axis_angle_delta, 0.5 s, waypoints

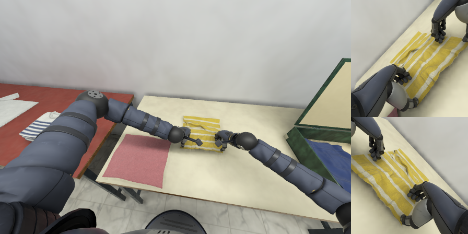R 535 -173 24, 2 0 -100, 96 29 2, 51, tips 15 14 124, 21 80 125, 4 80 125, -13 81 122, -28 83 109. L 523 25 23, 2 -1 -100, -97 23 -2, 51, tips 15 -14 124, 21 -80 125, 3 -80 125, -13 -81 122, -28 -83 109. Base. Head 10 45. Camera 130 14 615, 70 12 -71, 17 -99 0

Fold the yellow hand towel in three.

right position: 0.1 0.0 -1.1; rotation: 0.13 -0.99 -0.07 0.5; gripper: 5.1; thumb: 0.0 0.1 0.0; index: 0.0 -0.1 0.0; middle: 0.0 0.0 0.0; ring: 0.0 -0.1 0.0; little: 0.0 0.0 -0.1
left position: 0.1 0.0 -1.0; rotation: 0.15 -0.74 -0.66 0.8; thumb: 0.0 0.0 0.0; index: 0.0 0.0 0.0; middle: 0.0 0.1 0.0; ring: 0.0 0.1 0.0; little: 0.0 0.0 0.0
base: 0.0 0.0 -0.1
